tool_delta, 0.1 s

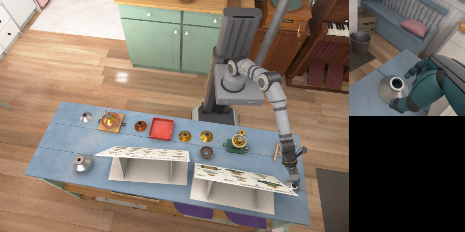R 593 1135 297, 36 93 1, 1 0 -100, 30, tips 12 10 104, 13 68 105, 5 36 62. Base. Camera 1203, -1 86 51, 100 1 0

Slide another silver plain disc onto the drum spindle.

R500501502500500500501t500501500i500499500m500500499 B500500500
